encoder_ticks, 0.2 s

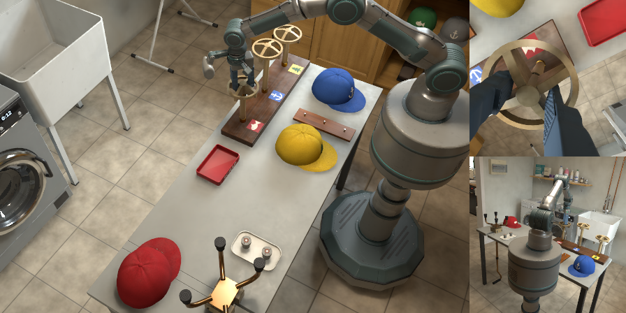R joints -31 55 67 0 58 63, 628 354 232, -1 -1 -100, 53 85 -1, 45. Torso joints 323. Base. Camera -215 1267 1422, 42 -44 -80, -73 -68 0
1699,2675,2811,2046,2711,2760,45,323,0,0,2048

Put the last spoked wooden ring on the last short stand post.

1699,2681,2811,2047,2705,2760,36,323,0,0,2048
